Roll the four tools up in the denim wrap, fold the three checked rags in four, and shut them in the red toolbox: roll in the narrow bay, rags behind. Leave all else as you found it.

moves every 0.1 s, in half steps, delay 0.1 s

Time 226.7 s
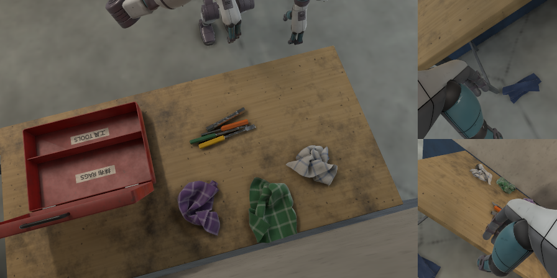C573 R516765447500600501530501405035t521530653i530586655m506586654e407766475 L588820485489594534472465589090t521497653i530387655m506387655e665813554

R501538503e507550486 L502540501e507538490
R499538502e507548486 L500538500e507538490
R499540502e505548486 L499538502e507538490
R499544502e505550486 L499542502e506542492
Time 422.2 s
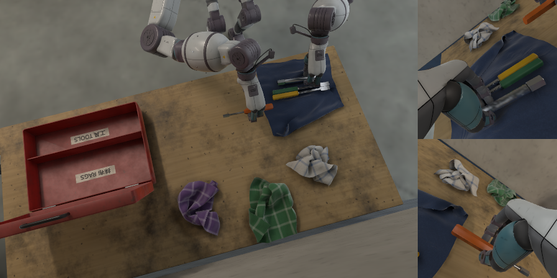C573 R538783371500600500522500402017t522540653i530578654m506578654e440780447 L598800412500600500484500599016t521460653i530424654m506423654e644806520

Lt500503501m500498501
Li500499500
Li500501500
hold
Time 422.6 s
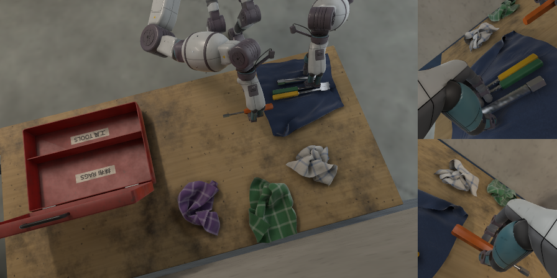C573 R538783371500600500522500402017t522540653i530578654m506578654e441780447 L598799412500600500484500599026t521465654i530419655m506419655e644806520

Rt503521493 Lm500501500
hold
hold
L500496500
R503500502 L499490502m500499500
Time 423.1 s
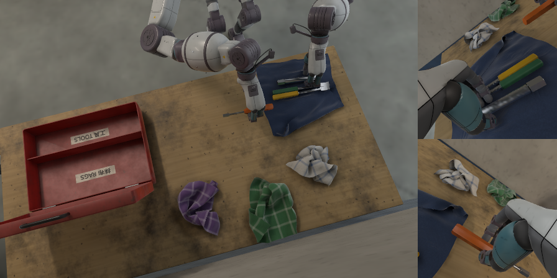C573 R538783371500600500522500402017t522540653i530578654m506578654e441780447 L598799412500600500484500599025t521465654i530419655m506420655e644806520

R508500503 L499478502
R512500504 L502470504
R517498507 L510464507
R526498511 L521462512
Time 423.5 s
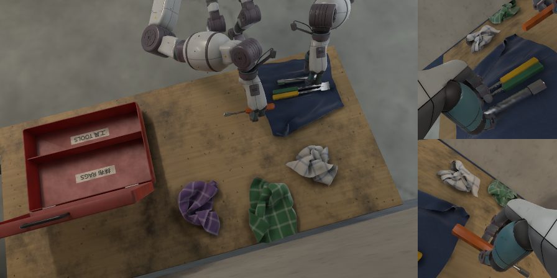C573 R539783371500600500522500402017t522540653i530578654m506577654e442780447 L598795412500600500484500599026t521465654i530419655m506419655e645805519

R541498518500502500500 L538466519500498500500
R553498525 L555472526
R562498530500502500500 L566476528500496500500
R563498532500504500500 L572478530498496499500
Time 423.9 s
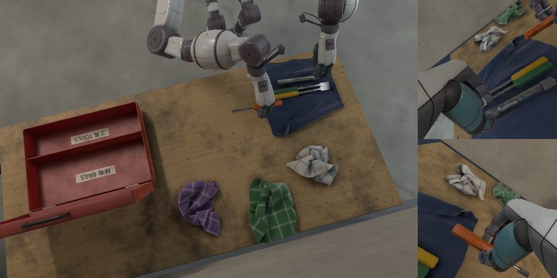C573 R548783375500600500521500402017t522540653i530578654m506577654e447781445 L606788417500600500483500599026t521465654i530419655m506419655e649802520

R566498531e548498490 L570480532
R566500531500502500500 L570482532500498500500
R568500532500502500500 L567484529500498500500
R570502536 L561488528
